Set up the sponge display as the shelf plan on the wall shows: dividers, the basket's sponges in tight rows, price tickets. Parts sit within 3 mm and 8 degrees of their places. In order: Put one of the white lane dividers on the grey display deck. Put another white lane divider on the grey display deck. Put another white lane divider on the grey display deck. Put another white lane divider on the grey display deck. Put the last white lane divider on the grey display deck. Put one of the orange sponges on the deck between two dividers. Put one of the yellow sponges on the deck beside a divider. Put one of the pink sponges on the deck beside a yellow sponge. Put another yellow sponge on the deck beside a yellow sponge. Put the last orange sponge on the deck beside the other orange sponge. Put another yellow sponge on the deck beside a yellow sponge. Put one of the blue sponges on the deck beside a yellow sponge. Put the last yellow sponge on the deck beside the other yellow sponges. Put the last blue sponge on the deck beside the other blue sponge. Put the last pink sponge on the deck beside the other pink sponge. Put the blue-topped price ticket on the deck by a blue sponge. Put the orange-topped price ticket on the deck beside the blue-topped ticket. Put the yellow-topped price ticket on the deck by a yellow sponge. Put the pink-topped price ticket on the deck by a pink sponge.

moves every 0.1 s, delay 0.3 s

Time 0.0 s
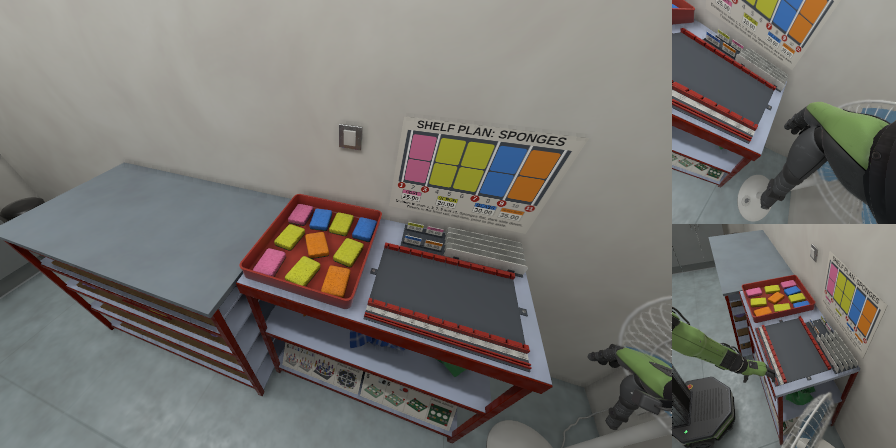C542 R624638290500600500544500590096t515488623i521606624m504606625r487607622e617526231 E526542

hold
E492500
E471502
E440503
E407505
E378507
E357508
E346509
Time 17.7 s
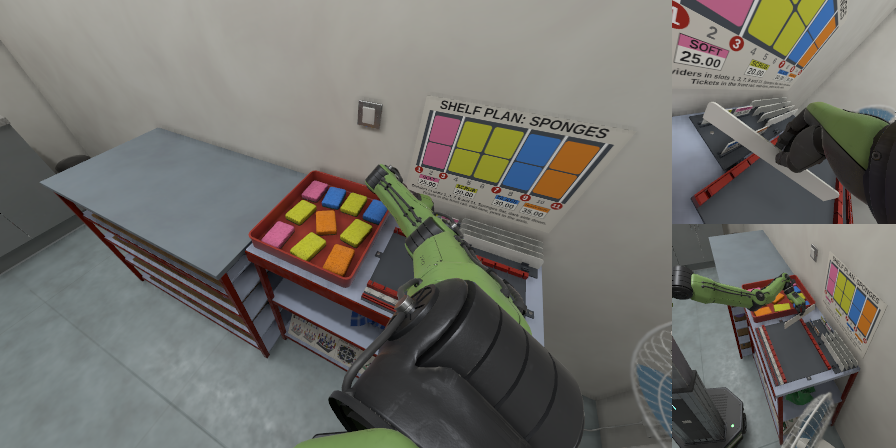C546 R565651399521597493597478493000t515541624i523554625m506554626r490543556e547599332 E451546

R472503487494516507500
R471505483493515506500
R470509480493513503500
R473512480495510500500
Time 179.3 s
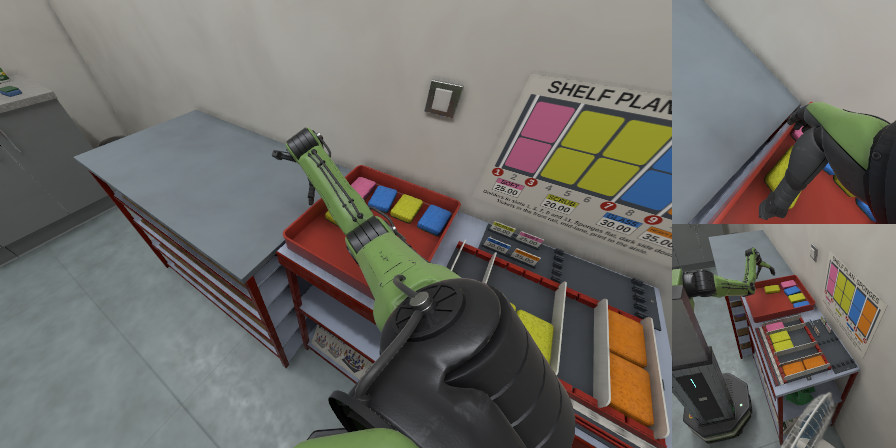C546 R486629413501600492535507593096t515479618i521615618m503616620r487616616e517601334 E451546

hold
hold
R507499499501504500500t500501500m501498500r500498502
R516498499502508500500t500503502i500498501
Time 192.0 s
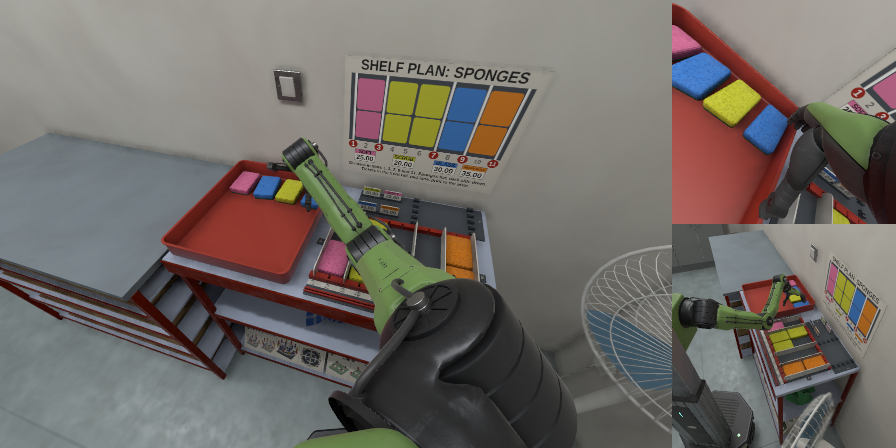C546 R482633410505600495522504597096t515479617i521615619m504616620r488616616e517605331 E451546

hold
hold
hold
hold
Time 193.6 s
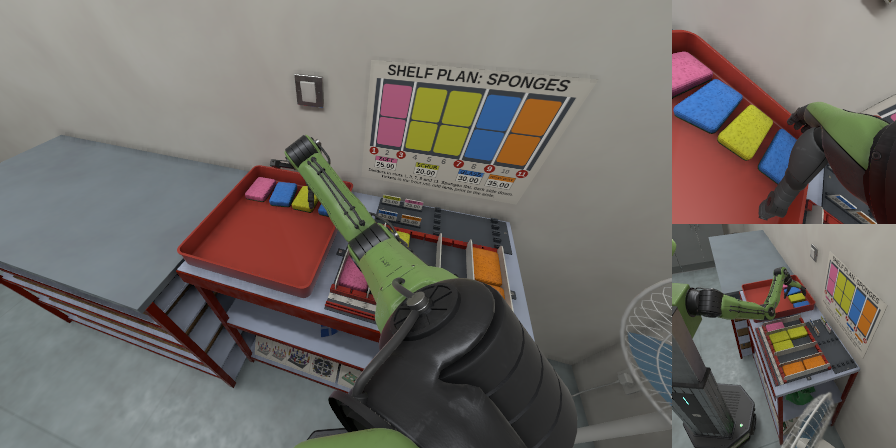C546 R485630413505600498525501597096t515479618i521615619m504616620r488615617e519603333 E451546

R508509503501501500500t500499500
R503504501501501500500
R501501500
hold
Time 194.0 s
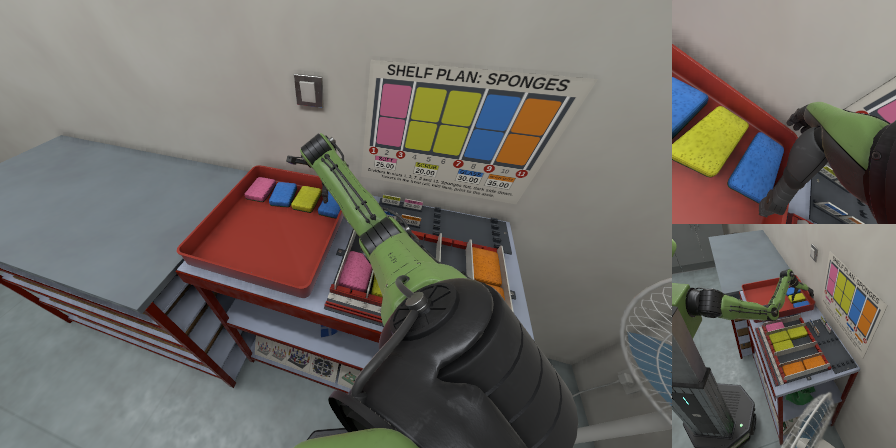C546 R496632419507600501532496595096t515481619i521613620m504614621r488614618e524602334 E451546

hold
hold
R498504500
R496509501500500501500
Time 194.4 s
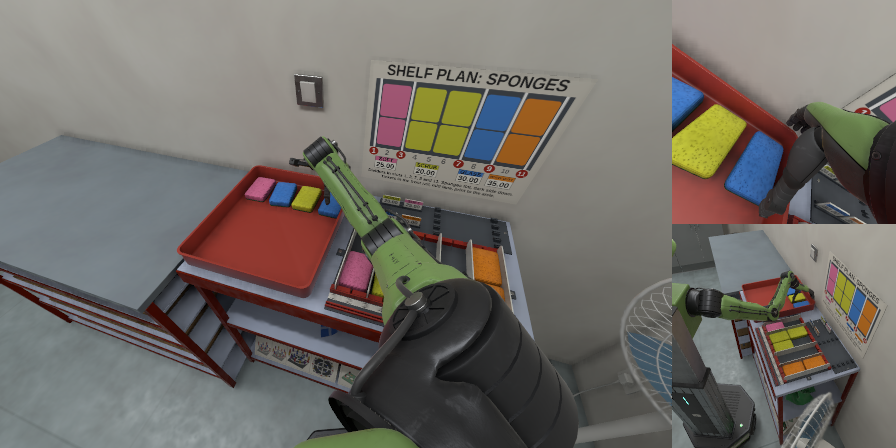C546 R497633420507600502533496594096t515480619i521613620m504613621r488614618e525602334 E451546

R495516502501499502500
R495520502501499503500
R497523501
R499521500501500502500
R499519500
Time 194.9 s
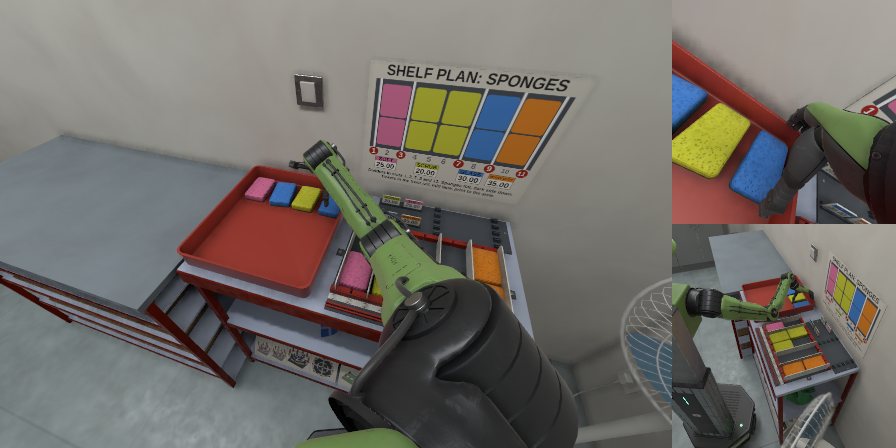C546 R496637420506600503532496595096t515480619i521613620m504613621r488614618e524603333 E451546

R500516500500500501500
R500511500500500501500
R500507500
hold
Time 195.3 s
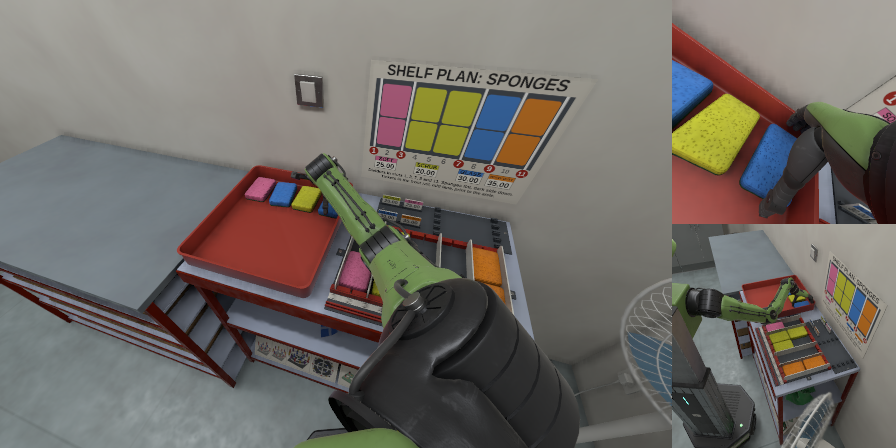C546 R495646421503600503532496595096t515480619i521613620m504613621r488614618e524605331 E451546

R500501500
Rt500505502i500496502m500496502r500495503
Rt500506503i500496503m500495503r500494503
Ri500496503r499494503
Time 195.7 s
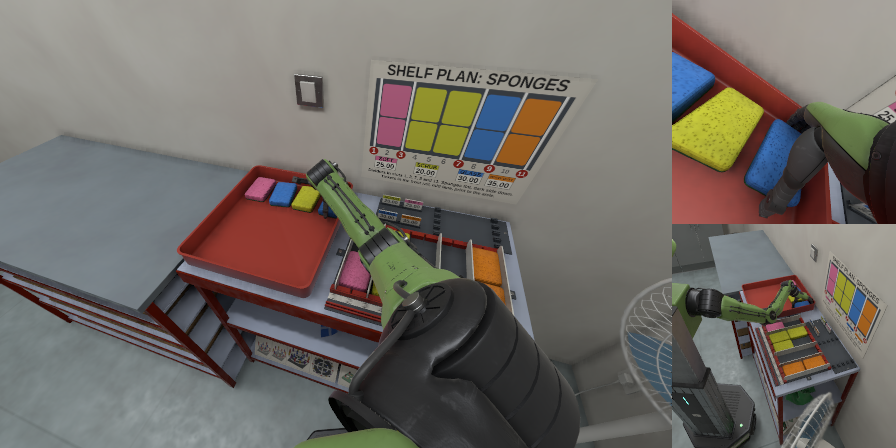C546 R495649421502600503532496595096t515480619i521613620m504613621r488614618e524606331 E451546

Rt500504502i500494503m500495502r499495502
Rt500504502m500495502
Ri500497501m500499500r500496500
Rt500506502i500496502m500499500r500495500
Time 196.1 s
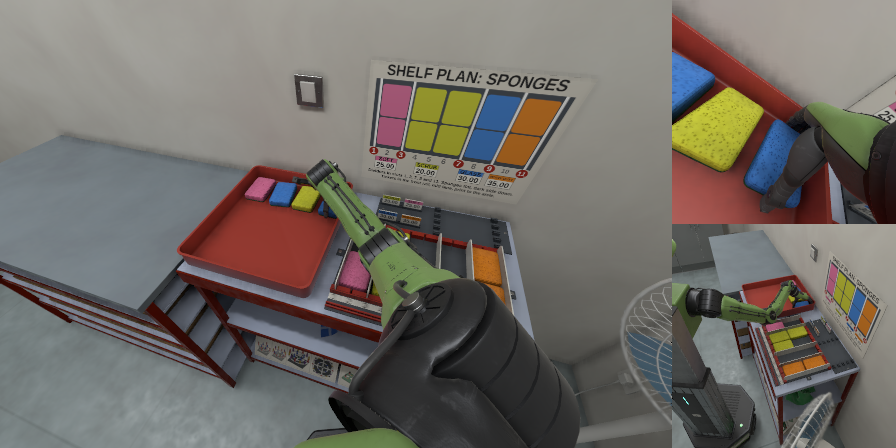C546 R495649421502600503532496595096t515484621i521611622m504610623r488610620e524606331 E451546

Rm500499500r500495500
Ri500497501
R499497500
R499492500
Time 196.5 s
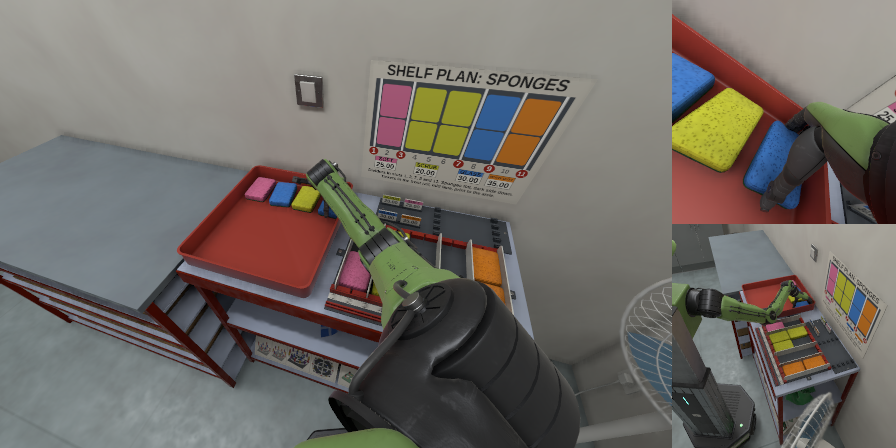C546 R495649421502600504532496595096t515486622i521606624m504607625r487605621e524606331 E451546

R500482500500500499500
R500472500500500498500
R499464500500500498500t500504501i500498501m500499501r500498500
R499461500499500498500i500497501m500498501r500497500
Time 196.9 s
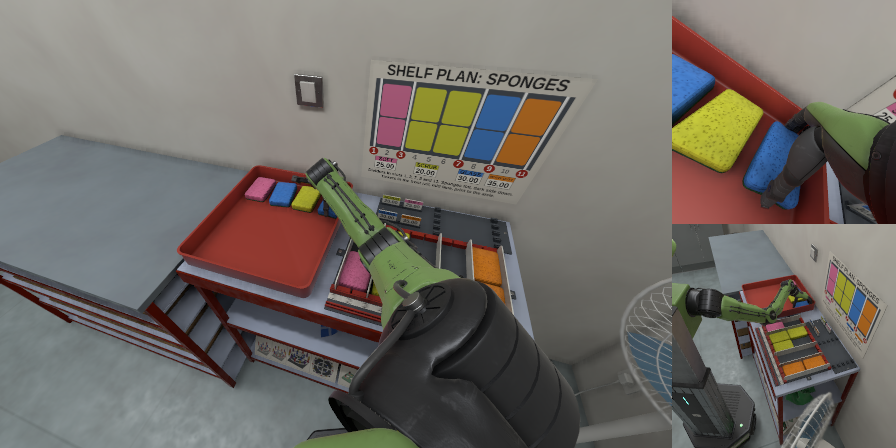C546 R495648421502600504532496595096t515488623i521605625m504606625r487603621e524606331 E451546

R500467500t500507502i500496501m500496500r500496500
R500475500t500505502i500496501m500497500r500495500
R500487499t500504501
R500495499500500500500
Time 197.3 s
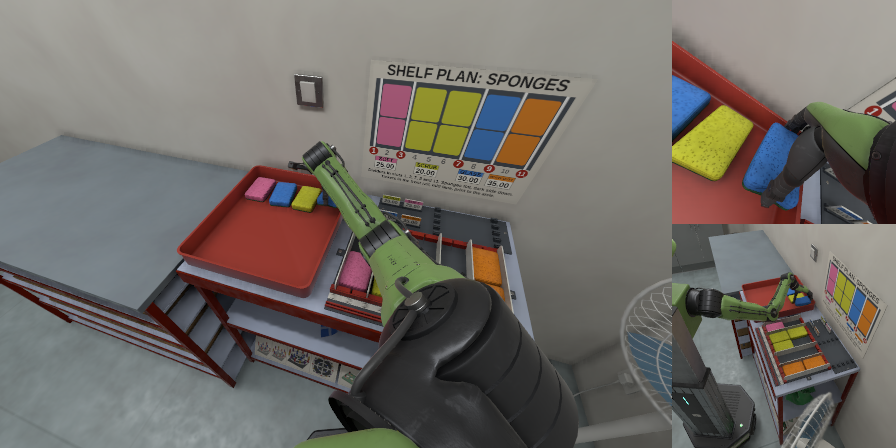C546 R495634421505600503532495595096t515489623i521603625m504605625r487602621e523602334 E451546

Rt500503501i500502499
hold
R500500500t500502501
B494500497
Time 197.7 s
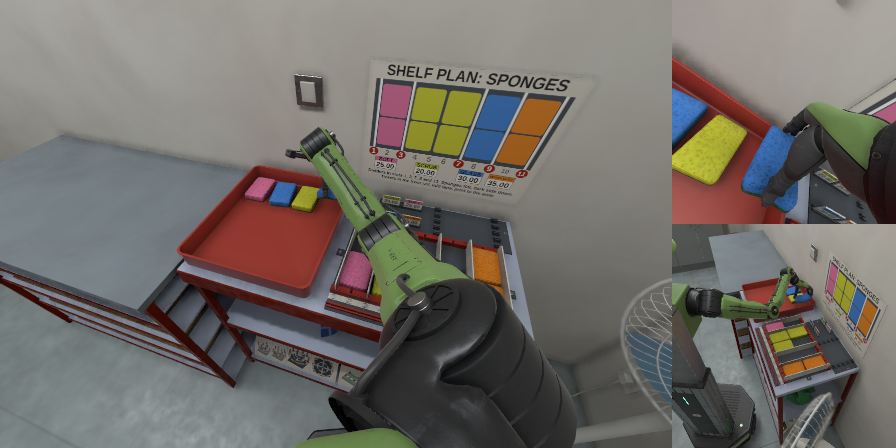C546 R495627421506600503532495595095t515490623i521598627m504603625r487598621e523600335 E451546

B485500492
B473500486
B463501480
R503498498 B453501474
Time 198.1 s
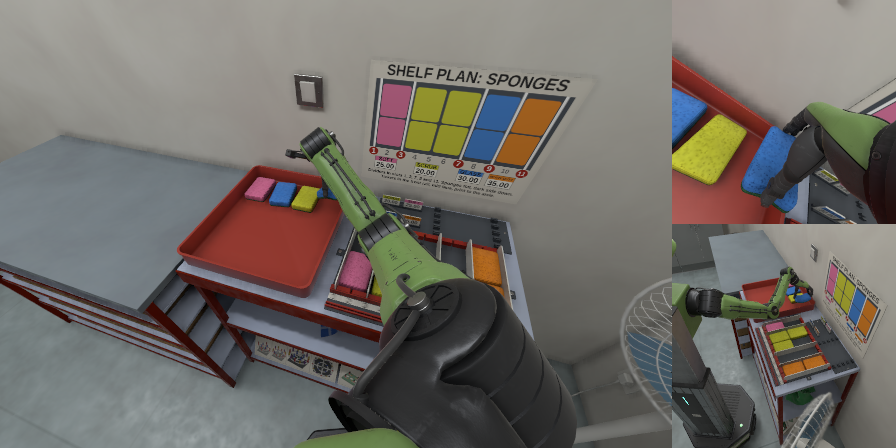C546 R495628421506600503532495595095t515489624i520597627m504602625r487598621e524600335 E451546

B445502471
B439502469
R501499499 B434502466
B431502465
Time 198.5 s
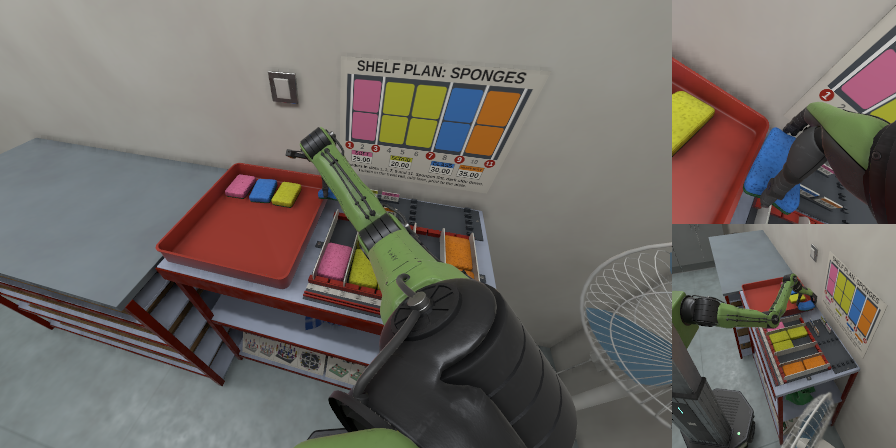C546 R495627421506600503532495595096t515489623i520597627m504602625r487598621e524600335 E451546

B431502464
B432502465
B435502467
B440502469
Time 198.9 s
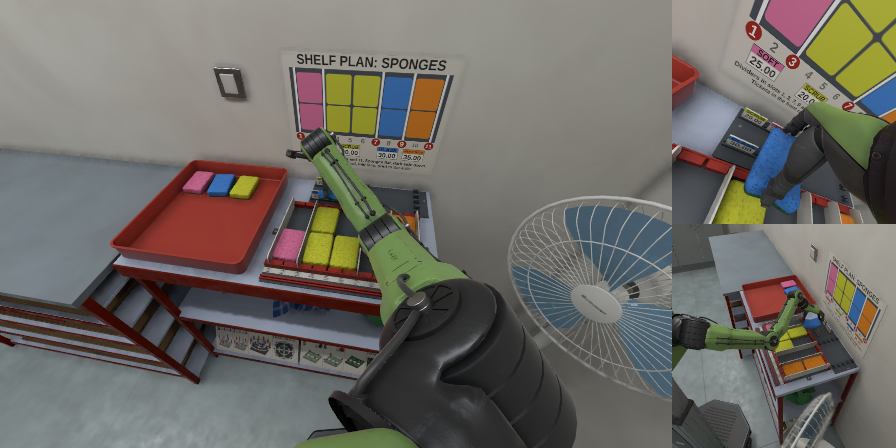C546 R495628421506600503532495595096t515489623i520597627m504602625r487598621e528600332 E451546

Rt500505501i501501499 B447502473
Rt500506502m500499500 B455501478
B465501483
R497501500i500502499 B475501488
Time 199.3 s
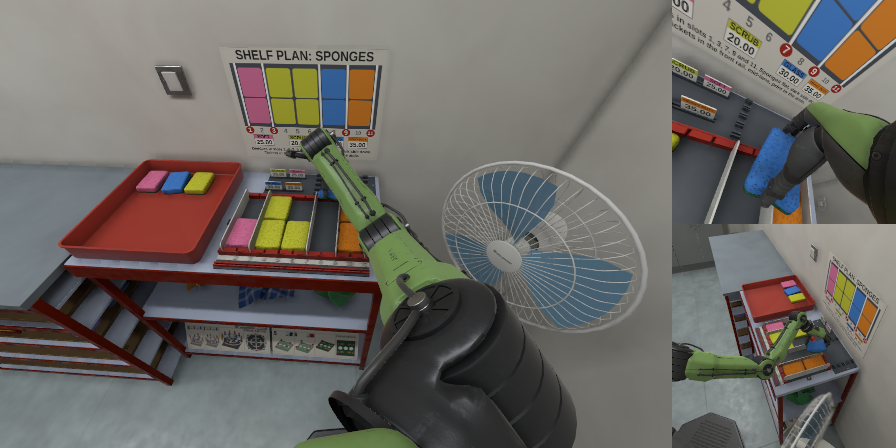C546 R495627421506600503532495595096t515489623i520597627m504602625r487598621e523600335 E451546

Rt499503501 B487500493
Ri500503499
Rt500502501m500501500
R499501501t500502501
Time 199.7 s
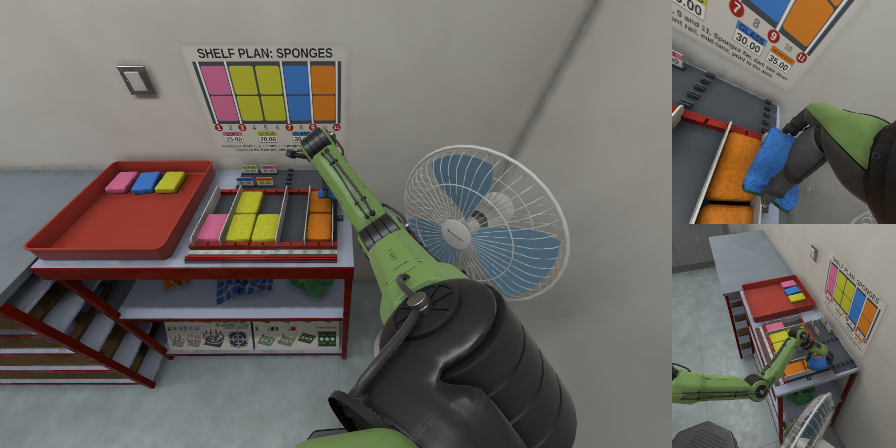C546 R495627421505600503532495595093t516491624i521596627m504602625r487598621e524600335 E451546

hold
Ri500504499
hold
Rt500502501
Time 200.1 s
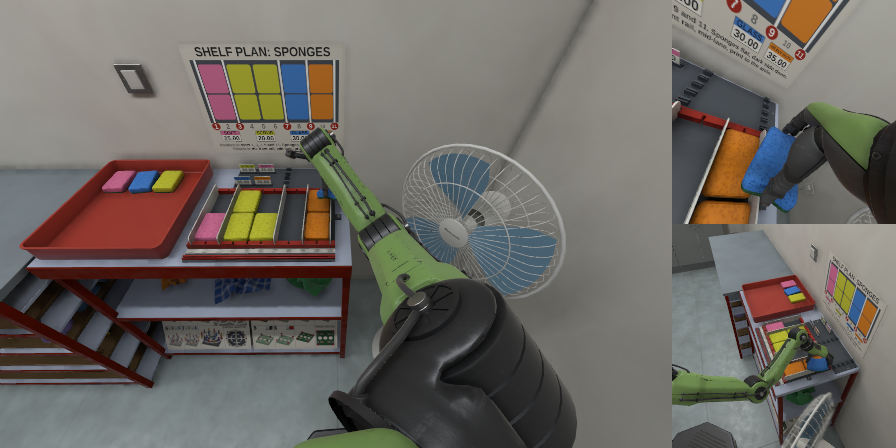C546 R495628421506600503532495595094t515490624i521596627m504602625r487598621e524600335 E451546

hold
hold
hold
R492497495500498500500
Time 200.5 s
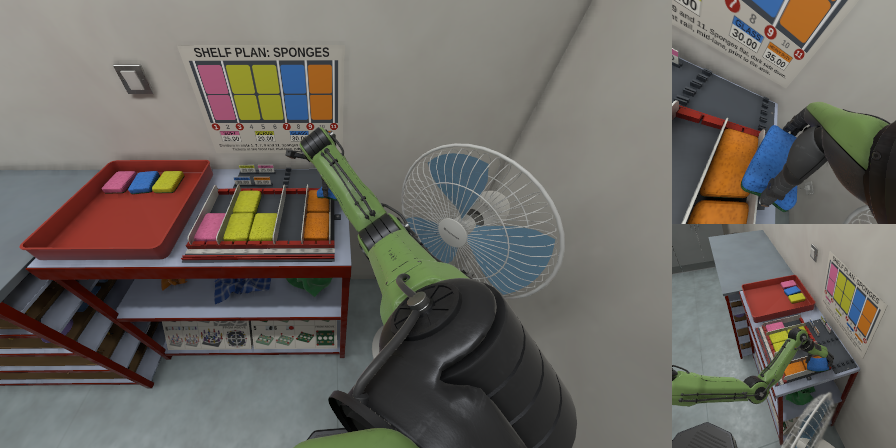C546 R495627421506600503532495595096t515489624i521600626m504602625r487598621e523600335 E451546

R482495490499496501500t500506502i500498500m500499500
R470494481499493501500
R461494473498490502500
R456498467497489502500
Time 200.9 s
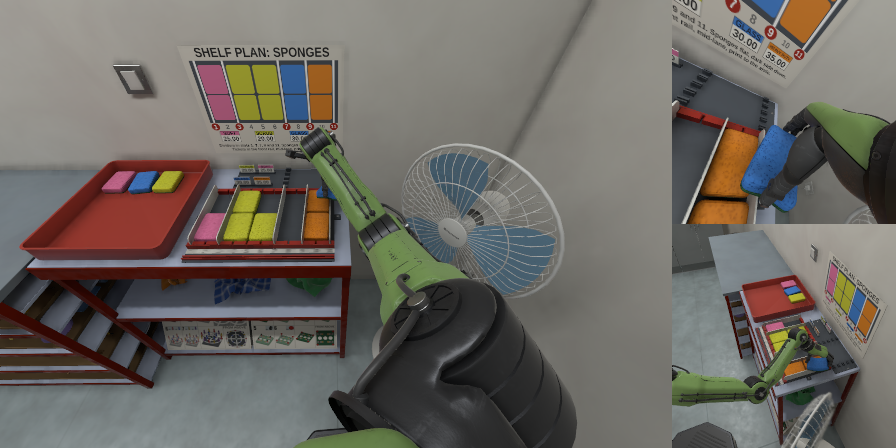C546 R494627420506600503531495595096t516489623i521600626m504602625r487598621e523600335 E451546

R456500466497488502500t499503501i500503499
R458504465497488502500t499502501
R462508466497489502500m500501500
R471513472497491502500t500502501
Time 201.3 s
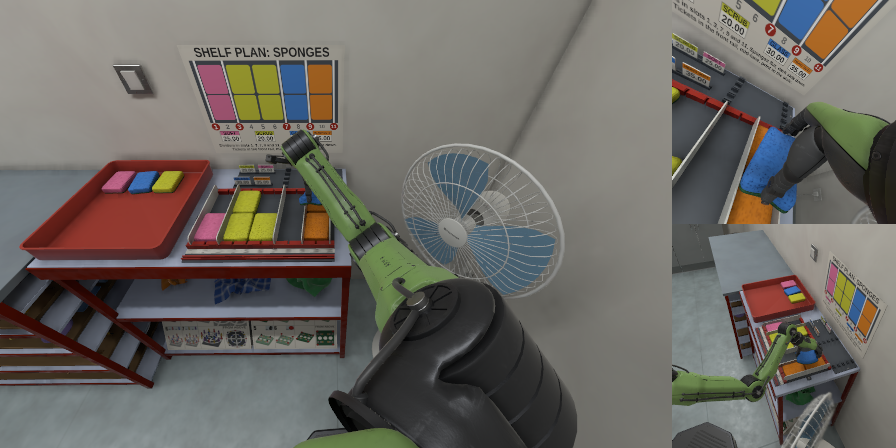C546 R479625410503600501519498598092t516492624i520596627m504602625r487598621e517605332 E451546

R481516481498494502500
R490519490i501504499
R496521497499499501500t500502501
R499523500499500501500
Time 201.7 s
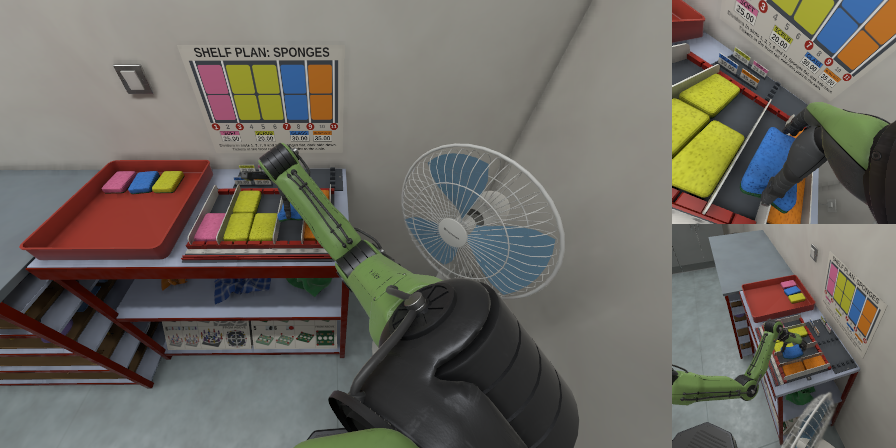C546 R464628396500600498503502600094t515490624i520596627m504602625r487598621e511611326 E451546

R500524500
R500522500500500501500
R501519500500500501500
R500514500t500506502i500499500m500499500
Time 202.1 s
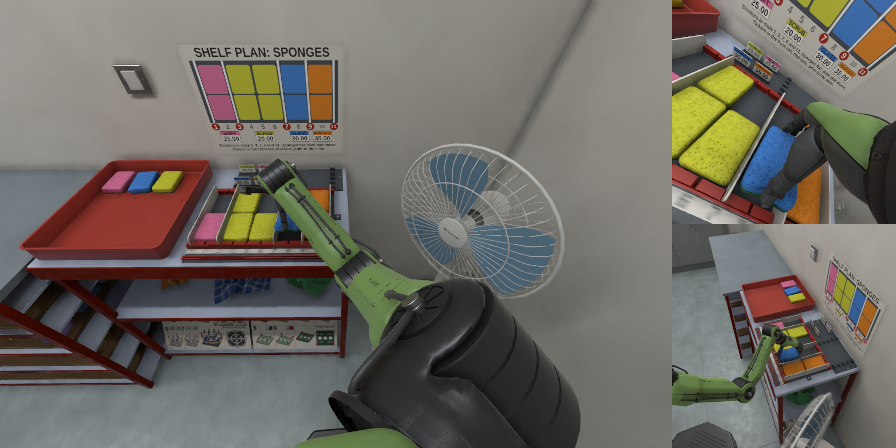C546 R462637394499600496501504600096t515489623i521599626m504602625r487598621e512614322 E451546

R500509500
R500505499t500502500i500503498m500502499r500503500
Rt500495497i500512495m500508497r500510498
Rt499490495i500517493m500511496r500515497
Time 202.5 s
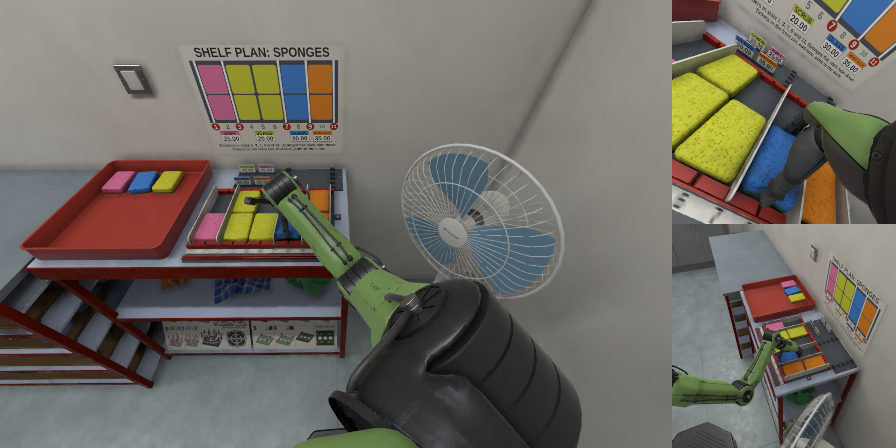C546 R462645394498600496501504600096t515489623i521599626m504602625r487598621e513617320 E451546

Ri500516493m500509497r500513497
Rt500495497i501512493r500507498
Rt500499499i501507496
Ri500504498
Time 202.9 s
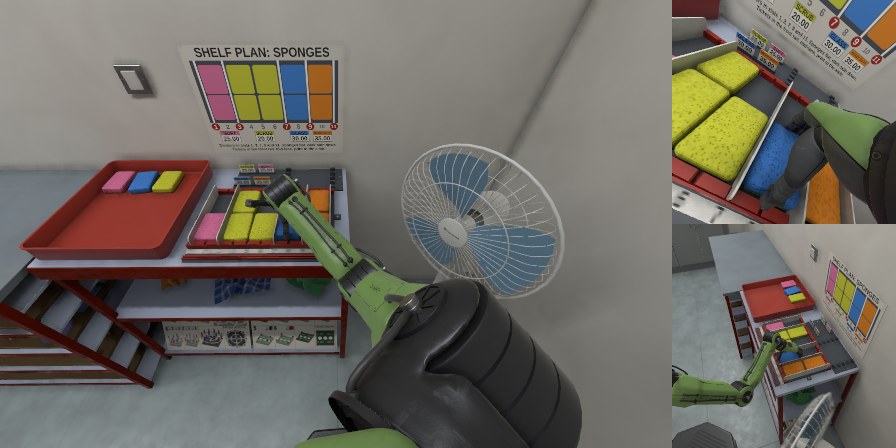C546 R462646394498600496501504600096t516486622i521603625m504607624r487605620e513617320 E451546

R500499500t500498499i500502498m500502499r500501499
R500495500i500502498
R500489500i500502498
R500481500i500503497
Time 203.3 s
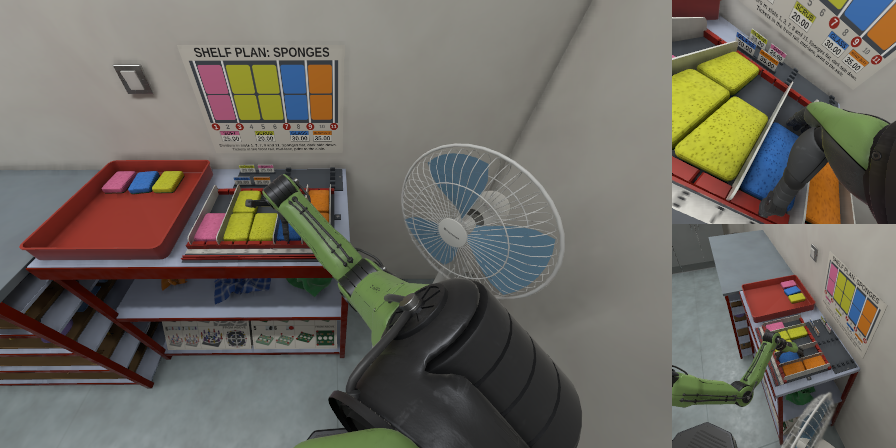C546 R462646394498600496501504600096t515480619i521613621m504614621r487615617e513617320 E451546

R500475500500500499500i500503497
R500474500500500499500i500504497
R500478500500500499500i500504497
R500486500i500504497
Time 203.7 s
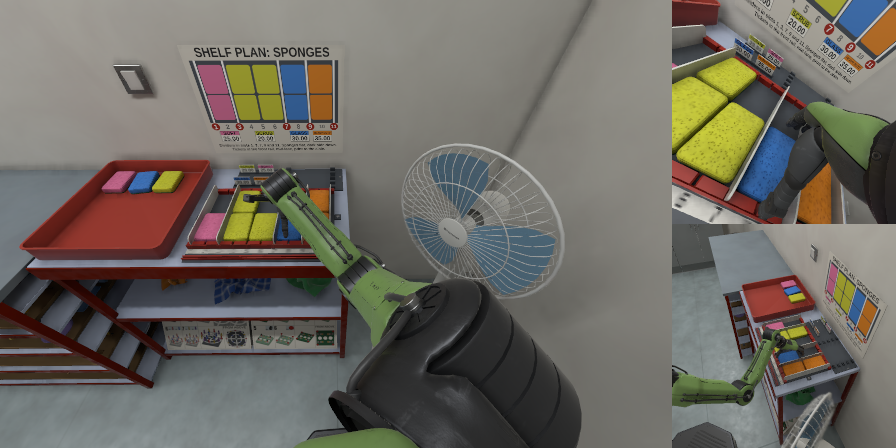C546 R462641394498600496501504600096t515479618i521612622m504616620r487616617e513616321 E451546

R500493500i501504497
R500498500i501504497
Ri501504497
Ri500504497
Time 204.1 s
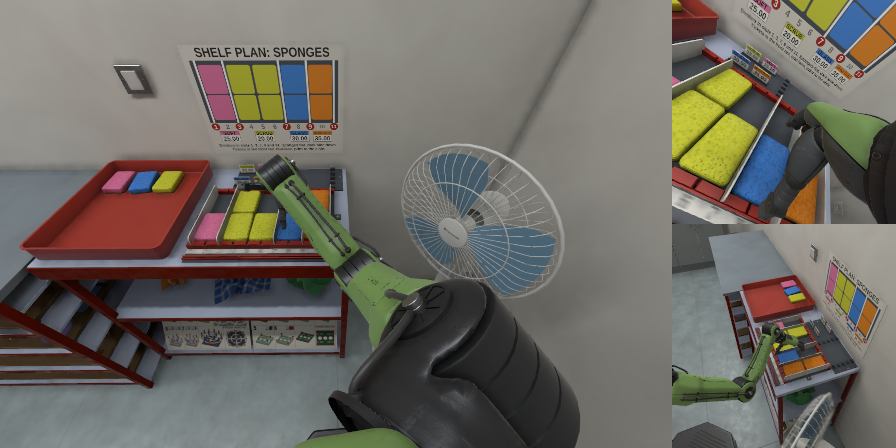C546 R462633394499600496501504600096t515478618i520612622m504616620r487616617e511613323 E451546

Ri500503497
Ri500503497
Ri500504497
Ri500504497
Ri500504497 B506500504
Ri500504497 B515500511
Ri500504497 B527500519
Ri500504497 B537501527
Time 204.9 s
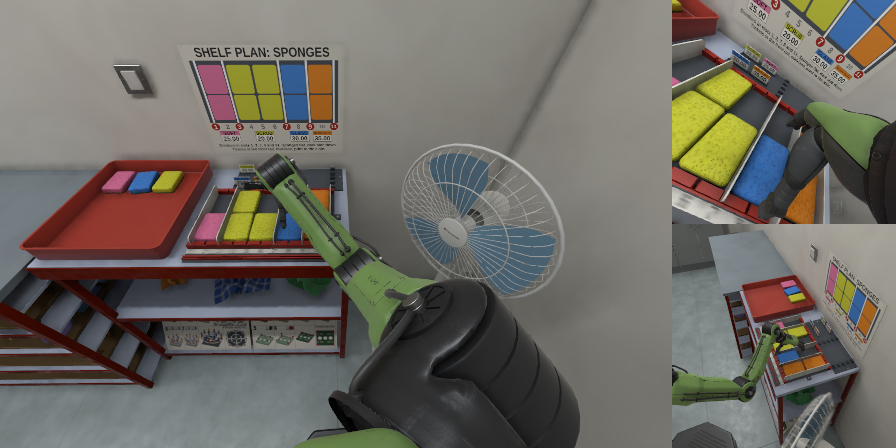C546 R462633394499600496501504600096t515478618i521611622m504616620r487616617e511613323 E451546

R497501501i501504497 B547502535
Ri501504497 B555502539
R498500500i501504497 B561502541
Ri500504497 B566503545
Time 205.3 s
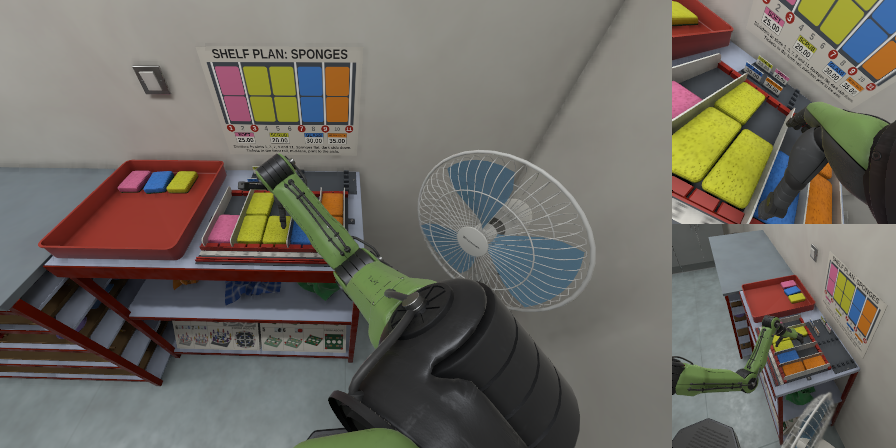C546 R462632394499600497501504600096t515479618i520612622m504616620r487616617e510613324 E451546

Ri500504497 B568503549
Ri500504497 B569503548
Ri500503497 B568503547
Ri500503497 B565503545
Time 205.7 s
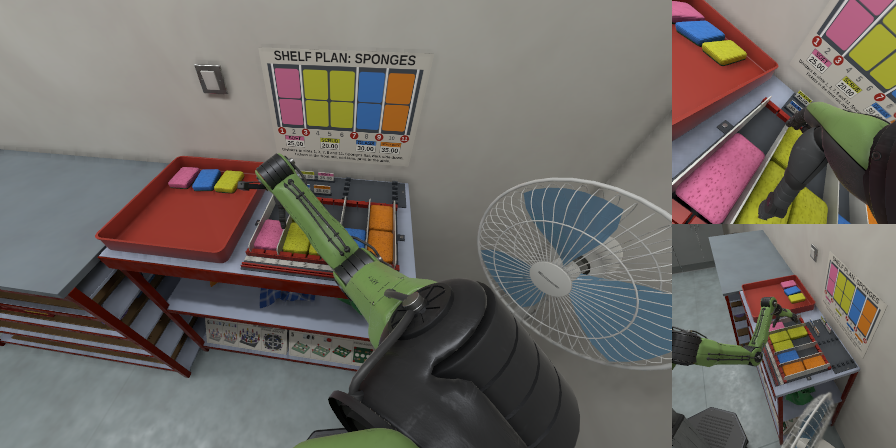C546 R461632394499600496501504600096t515479618i521612622m504616620r487616617e510613323 E451546

Ri500504497 B560503541
Ri500504497 B553502536
Ri500504497 B545502530
Ri500504497 B536501523
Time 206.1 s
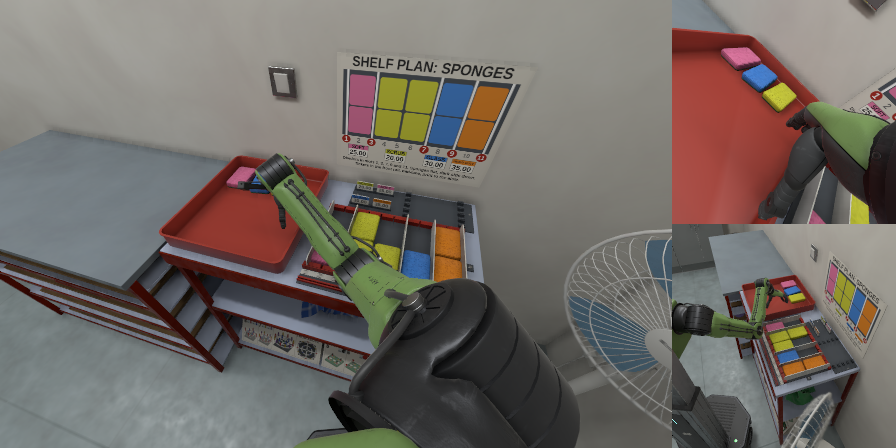C546 R462633394499600496501504600096t515479618i521611622m504616620r487616617e511613323 E451546

Ri501504497 B525501516
R502499499i501504497 B513501508
Ri500504497
R503498498i500504497
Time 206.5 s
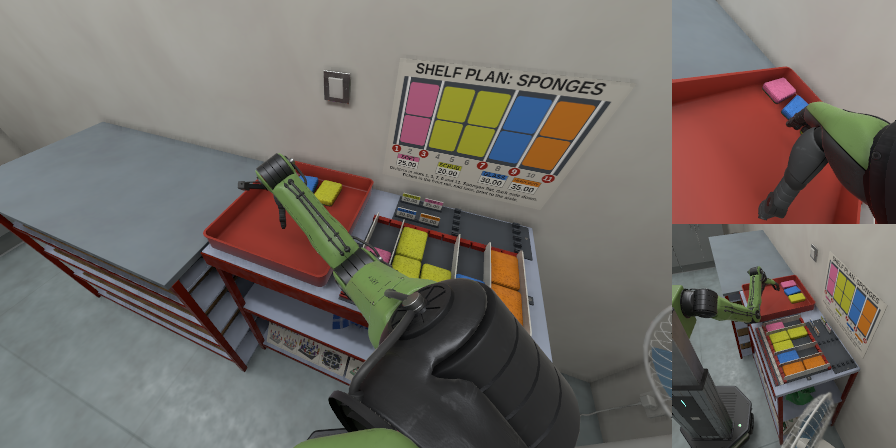C546 R462633393500600496501504600096t515479618i521612622m504616620r487616617e509613324 E451546

Ri500504497
Ri500504497
Ri500504497
Ri500503497
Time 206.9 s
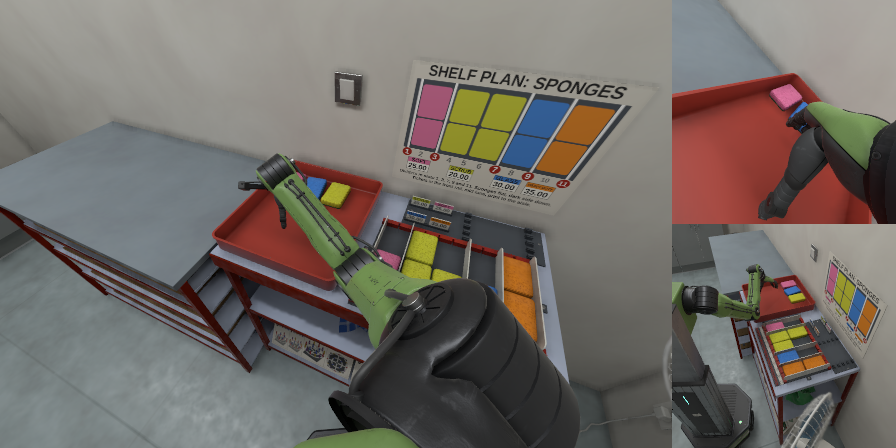C546 R462632394499600496501504600096t515479618i521612622m504616620r487616617e511613324 E451546

Ri501503497
Ri501504497
Ri500504497
Ri500504497
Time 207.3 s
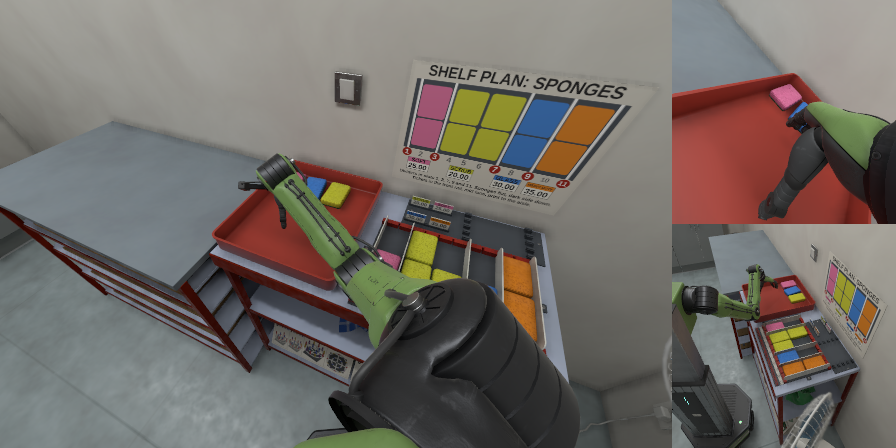C546 R462633394500600496501504600096t515479618i520612622m504616620r487616617e511613323 E451546

R501499501t500502501i500502498m500498501r500499501 B500500500
R505497506501502500500i500502498
R510495514501504500500i500502498
R518493524501507499500
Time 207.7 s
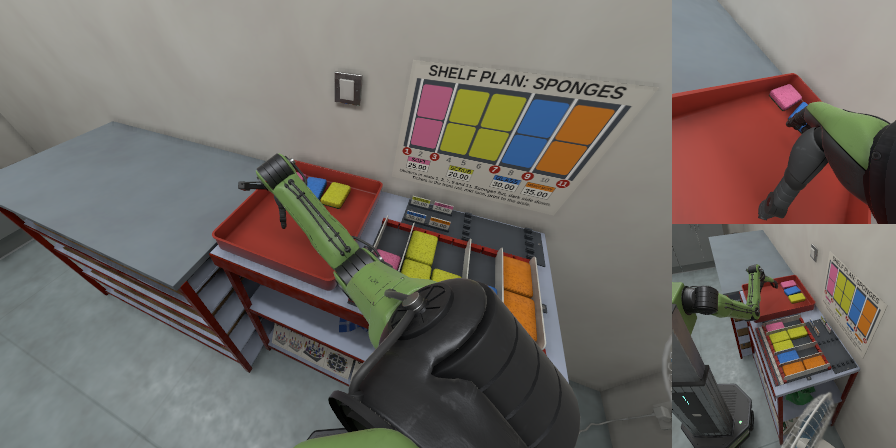C546 R462633394500600496501504600096t515479618i521612622m504616620r487616617e511613323 E451546

R525491533502509499500
R532493537502511499500i501504497
R536497538501512499500i501504497
R539500536501513500500i500504497
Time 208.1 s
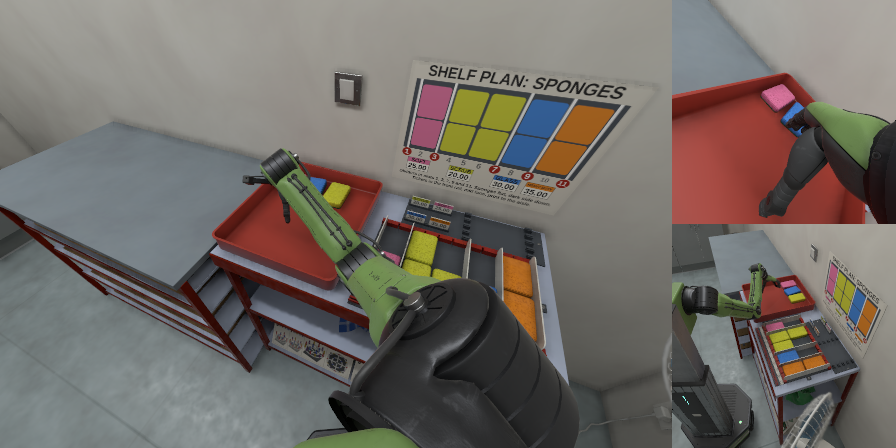C546 R466631399500600497507503600096t515481619i520610623m504614621r487615618e512610326 E451546

R540501534502512500500i500504497
R539504531502511500500i500504497
R536506527501510501500i500504497
R526506518501507501500i500504497
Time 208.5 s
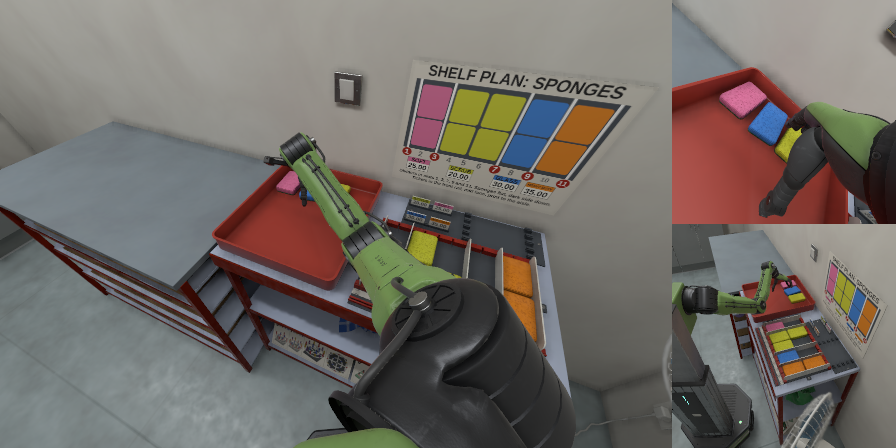C546 R480629415501600499524501597096t515481619i521610623m504614621r487615618e515602333 E451546

R514505509501504500500i500504497
R506504503i501503497
R503502501501501500500
hold
